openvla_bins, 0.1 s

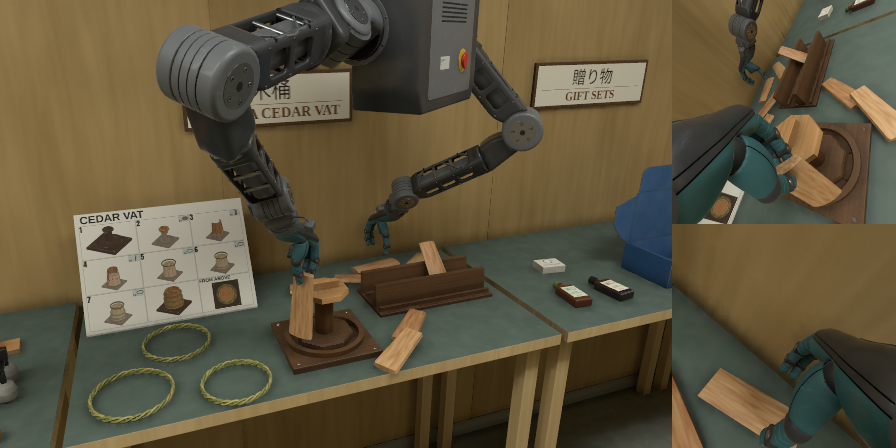R 129 67 1667, 0 94 34, -48 -30 82, 69, tips 15 5 125, 23 89 125, 6 89 125, -10 41 66. L -71 112 1148, -7 94 33, -44 27 -86, 7, tips 15 -36 123, 23 -59 124, 6 -59 124, -10 -43 56. Base. Camera 692, -1 -94 -33

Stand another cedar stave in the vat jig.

128 128 128 128 128 128 183 128 128 128 128 128 128 128 128 128 128 128 128 129 129 129 125 127 126 0 128 128 128 128 128 128 128 128 128 128 128 128 128 128 128
